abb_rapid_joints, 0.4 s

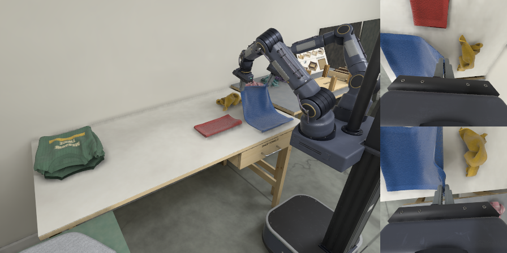R joints 16 47 34 83 -34 48 -67, 588 -112 1012, 20 34 -92, 98 1 21, 5. L joints 0 44 15 80 -35 53 118, 593 130 1027, 21 -9 -97, 98 0 21, 3. Torso joints 592. Base. Camera -446 1163 1589, 74 -45 -50, -54 -84 -3
T_ROB_R: MoveAbsJ [16.1,47.1,33.5,83.0,-34.1,48.0,-67.5], vmax, fine, tool0;
T_ROB_R: g_MoveTo 5.2;
T_ROB_L: MoveAbsJ [-0.4,43.5,15.2,80.2,-34.6,52.7,118.2], vmax, fine, tool0;
T_ROB_L: g_MoveTo 2.8;
Set_torso [591.6];
Set_base [0.0,0.0,0.0];

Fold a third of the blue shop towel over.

T_ROB_R: MoveAbsJ [15.3,54.0,31.0,77.5,-37.4,42.6,-69.3], vmax, fine, tool0;
T_ROB_R: g_MoveTo 0.0;
T_ROB_L: MoveAbsJ [0.6,50.4,14.3,75.7,-39.1,46.1,119.5], vmax, fine, tool0;
T_ROB_L: g_MoveTo 0.0;
Set_base [0.0,0.2,0.0];
